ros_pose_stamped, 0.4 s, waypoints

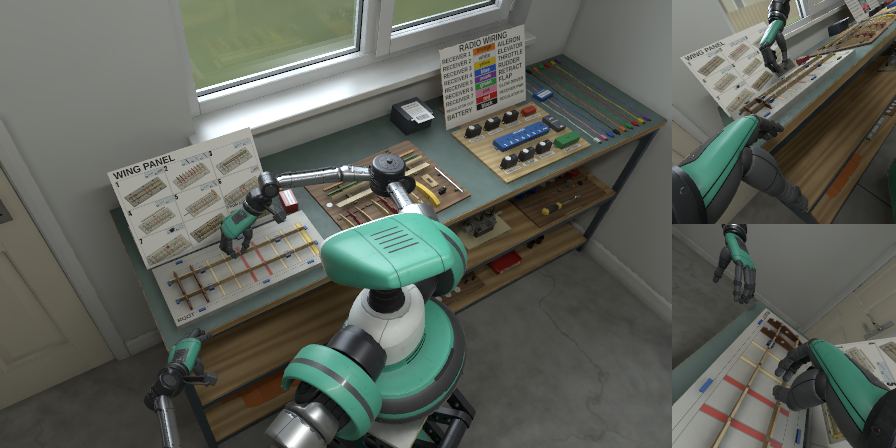R 543 -71 943, 0 8 -100, 42 91 7, 12, tips 15 33 125, 24 60 125, 6 60 125, -10 40 66, -22 39 60. L 423 205 873, -4 -36 -93, -62 74 -26, 96, tips 15 12 123, 21 -106 124, 4 -106 125, -13 -107 122, -28 -104 102. Base. Camera -156 568 2106, 34 -57 -75, -84 -55 4
right_pose: {position: {x: 0.5428, y: -0.0710, z: 0.9435}, orientation: {x: -0.214, y: -0.976, z: -0.039, w: 0.009}}
right_gripper: {position: 0.0116}
right_thumb: {thumb_x: 0.0150, thumb_y: 0.0334, thumb_z: 0.1247}
right_index: {index_x: 0.0239, index_y: 0.0598, index_z: 0.1251}
right_middle: {middle_x: 0.0062, middle_y: 0.0600, middle_z: 0.1250}
right_ring: {ring_x: -0.0096, ring_y: 0.0400, ring_z: 0.0659}
right_little: {little_x: -0.0216, little_y: 0.0393, little_z: 0.0597}
left_pose: {position: {x: 0.4231, y: 0.2054, z: 0.8733}, orientation: {x: 0.318, y: -0.931, z: 0.165, w: 0.077}}
left_gripper: {position: 0.0960}
left_thumb: {thumb_x: 0.0150, thumb_y: 0.0120, thumb_z: 0.1231}
left_index: {index_x: 0.0211, index_y: -0.1057, index_z: 0.1242}
left_middle: {middle_x: 0.0040, middle_y: -0.1062, middle_z: 0.1253}
left_ring: {ring_x: -0.0125, ring_y: -0.1069, ring_z: 0.1215}
left_little: {little_x: -0.0281, little_y: -0.1044, little_z: 0.1022}
base: {forward: 0.0000, left: 0.0000, turn_left: 0.000}

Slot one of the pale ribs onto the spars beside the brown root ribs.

right_pose: {position: {x: 0.4656, y: -0.2012, z: 0.9420}, orientation: {x: -0.207, y: -0.978, z: -0.037, w: 0.009}}
right_index: {index_x: 0.0233, index_y: 0.0600, index_z: 0.1256}
right_middle: {middle_x: 0.0062, middle_y: 0.0600, middle_z: 0.1252}
right_ring: {ring_x: -0.0097, ring_y: 0.0400, ring_z: 0.0655}
right_little: {little_x: -0.0206, little_y: 0.0393, little_z: 0.0591}
left_pose: {position: {x: 0.4229, y: 0.2052, z: 0.8729}, orientation: {x: 0.318, y: -0.931, z: 0.165, w: 0.077}}
base: {forward: -0.0001, left: 0.0000, turn_left: 0.000}
